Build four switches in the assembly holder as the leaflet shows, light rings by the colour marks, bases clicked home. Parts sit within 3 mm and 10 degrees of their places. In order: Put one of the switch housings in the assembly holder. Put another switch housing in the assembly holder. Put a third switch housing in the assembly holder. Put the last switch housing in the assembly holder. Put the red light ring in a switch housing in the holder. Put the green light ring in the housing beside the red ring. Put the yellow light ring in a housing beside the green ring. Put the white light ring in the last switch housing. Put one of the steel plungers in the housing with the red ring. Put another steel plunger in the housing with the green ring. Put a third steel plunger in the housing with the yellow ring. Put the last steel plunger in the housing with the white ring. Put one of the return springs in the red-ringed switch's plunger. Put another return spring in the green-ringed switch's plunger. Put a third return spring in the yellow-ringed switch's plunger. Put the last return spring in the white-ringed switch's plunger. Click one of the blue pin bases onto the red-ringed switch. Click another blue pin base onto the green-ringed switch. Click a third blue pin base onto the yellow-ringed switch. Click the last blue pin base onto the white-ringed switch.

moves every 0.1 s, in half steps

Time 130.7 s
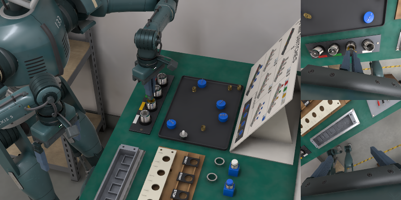C544 R437745457500600500445500416110e369710429 L490783554501600501440501420007e503742627

L500510500
L500510500
L500510500
L500510500
L500510500
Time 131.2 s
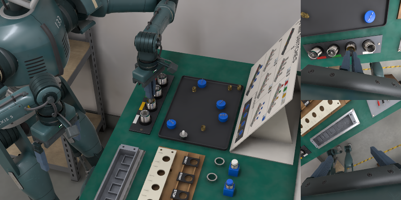C544 R437745457500600500445500416110e369710429 L490786554501600501440501420007e503743627

L500510500
L500510500
L500510500
L500510500
L500510500
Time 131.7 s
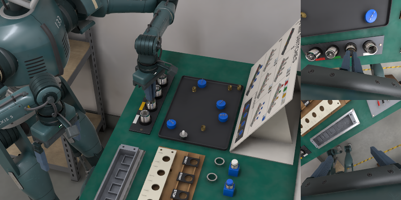C544 R437745457500600500445500416110e369710429 L490789554501600501440501420007e502744628

L500510500
L500510500
L500508500
hold
hold
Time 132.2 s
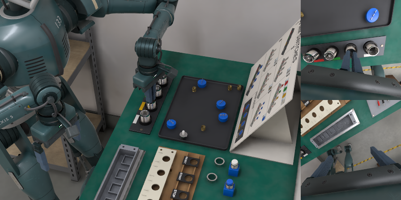C544 R437745457500600500445500416110e369710429 L490791554501600501440501420007e502745628

hold
L500500500500500500508
hold
hold
hold
L501494498
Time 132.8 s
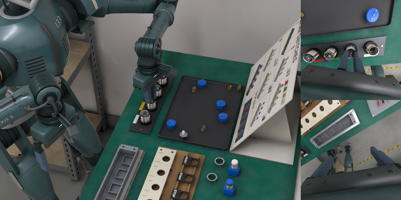C544 R437745457500600500445500416110e369710429 L490791554501600501440501420015e502745628

L504484495
L512482484500500500504
L526490467
L540496448
L553500430
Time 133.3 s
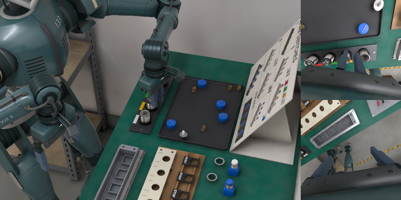C544 R437745457500600500445500416110e369710429 L495788547501600501440501420019e504745621

L562500419
L566500414e514496420
L564500417e511488423
L558500424e506490426
L548502438
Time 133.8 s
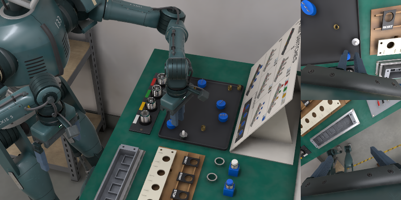C544 R437745457500600500445500416110e370710429 L513788524501600501440501420019e507744600

L534506458
L520508477
hold
hold
L500500500
hold
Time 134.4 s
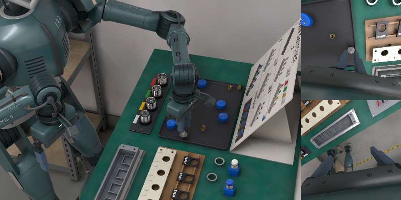C544 R437745457500600500445500416110e369710429 L517789520501600501440501420019e507744593

L500506500
L500516500
L500524500
L500524500
L500516500
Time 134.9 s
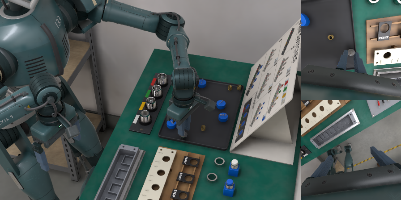C544 R437745457500600500445500416110e369710429 L517793519501600501440501420019e507746594

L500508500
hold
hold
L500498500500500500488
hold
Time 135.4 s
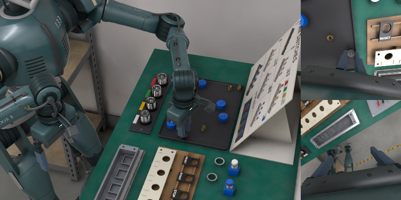C544 R437745457500600500445500416110e369710429 L517794519501600501440501420015e506746594

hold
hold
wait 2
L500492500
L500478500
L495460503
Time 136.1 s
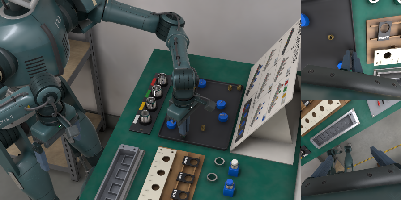C544 R437745457500600500445500416110e369710429 L517792519501600501440501420007e507745594

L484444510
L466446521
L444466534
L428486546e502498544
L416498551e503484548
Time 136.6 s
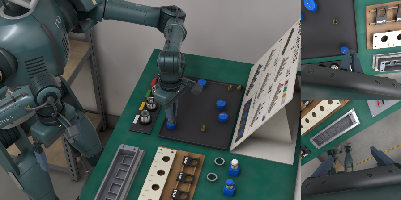C544 R437745457500600500445500416110e369710429 L505781527502600501440501420007e508742600

L414500553e502484544
L420502550
L435504539
L456508526
L477510514
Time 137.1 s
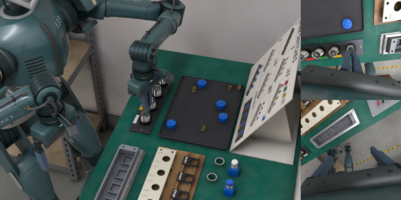C544 R437745457500600500445500416110e369710429 L487782538502600500440502420007e508742609

L490506505
hold
hold
L501502498
L501506498
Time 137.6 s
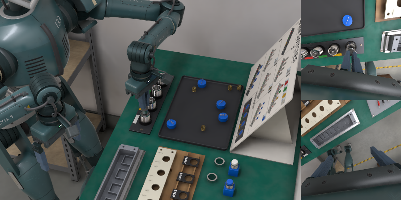C544 R437745457500600500445500416110e369710429 L486783539502600501440502420007e507742609

L501510498
L501512498
L500512500
L500510500
L500510500
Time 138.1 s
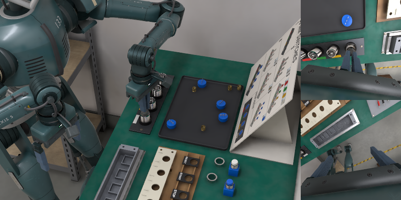C544 R437745457500600500445500416110e369710429 L486786539502600501440501420007e507743609

L500510500
L500510500
L500510500
L500510500
L500510500
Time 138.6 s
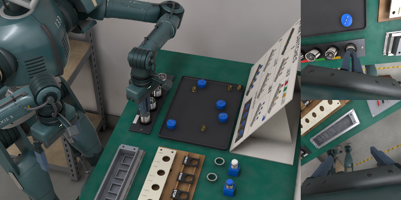C544 R437745457500600500445500416110e369710429 L486789539502600501440502420007e507745610

L500510500
L500510500
L500508500
hold
hold
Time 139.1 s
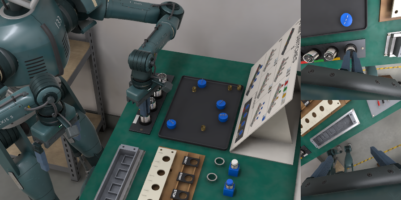C544 R437745457500600500445500416110e369710429 L486791539502600501440502420007e506746610

L500500500
hold
L502500501500500500508
hold
L500500500
hold
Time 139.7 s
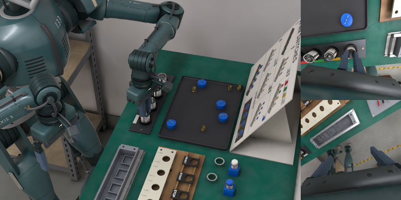C544 R437745457500600500445500416110e369710429 L486791539502600501440501420015e506746610

L500494500
L503484503
L516482509500500500510
L538490517500498500500
L560498528
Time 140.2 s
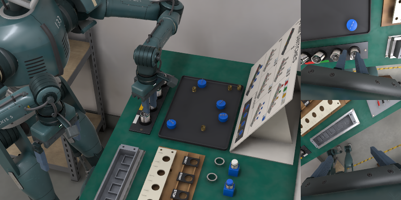C544 R437745457500600500445500416110e369710429 L492788541502600501441501419025e506744613

L579500537500496500500
L590500543500494500500
L595500546500492500500
L595500546500492500500
L595500546498492499500e491482535
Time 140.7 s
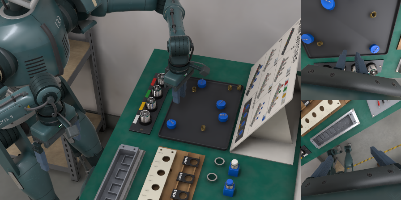C544 R437745457500600500445500416110e369710429 L516788553500600500446501416025e504740626

L595500546498492499500e493482526
L595500546501492498500
L597500544501492498500
L595500543500492500500
L594500544498492499500
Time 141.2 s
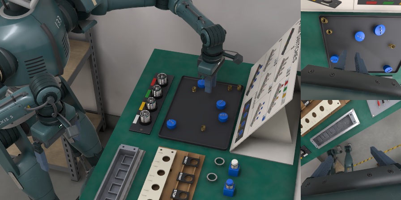C544 R437745457500600500445500416110e369710429 L543788565500600500453500412025e503737630

L595500546500492497500
L591500545501494498500
L585504539501496498500
L568510532501496498500
L545518521
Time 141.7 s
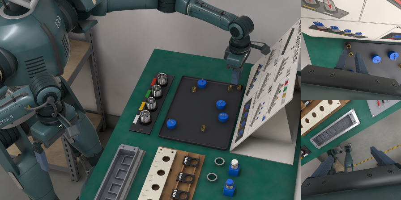C544 R437745457500600500445500416110e369710429 L564789576500600500457500410025e505737624

L525516511
hold
L500502500
hold
hold
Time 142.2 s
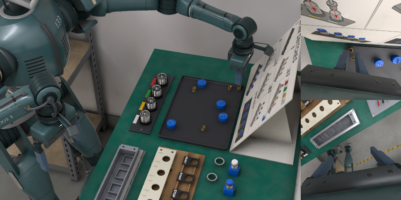C544 R437745457500600500445500416110e369710429 L566791577501600500457501410025e506737622

L501510498
L501520498
L500528500
L500528500
L500522500
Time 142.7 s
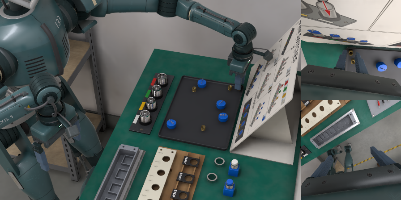C544 R437745457500600500445500416110e369710429 L566797576501600500457501410025e506739621

L500516500
L500508500e502494501
Le502494501
hold
L500500500500500500487
